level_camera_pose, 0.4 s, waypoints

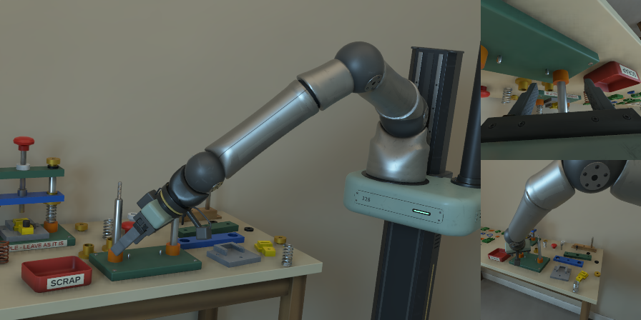R -183 445 1320, -64 74 19, -29 -1 -96, 74. Base. Camera 1304, 2 19 98, 100 -9 0
R454611580436574519471499404074 B500500500

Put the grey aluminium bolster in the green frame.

R476588581446579529452500412074
